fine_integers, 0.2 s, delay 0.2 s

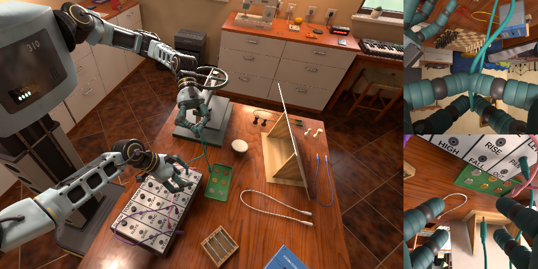R 525 9 925, 56 33 -76, -51 86 0, 48, tips 19 -33 131, 19 32 131, -19 32 131, -19 -32 131. L 541 82 1079, 44 -75 -50, 86 51 0, 0, tips 19 3 110, 19 -7 110, -19 -7 129, -19 7 129. Base. Camera 658 -337 1520, -16 67 -72, 96 28 5
52501,861,92536,-6454,23669,2356,4820,1879,-3254,13110,1857,3187,13129,-1857,3182,13111,-1857,-3181,13147,54116,8246,107932,10668,18718,-6189,0,1857,331,11003,1857,-672,11001,-1857,-666,12922,-1857,692,12928,0,0,0

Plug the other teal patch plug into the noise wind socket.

53324,2338,92701,-6463,23678,2363,4843,1848,-3291,13108,1857,3191,13128,-1857,3177,13128,-1857,-3191,13141,55587,10002,108365,10644,18722,-6165,0,1857,-1124,9697,1857,1498,8704,-1857,-279,12769,-1857,283,12762,-9,-6,5
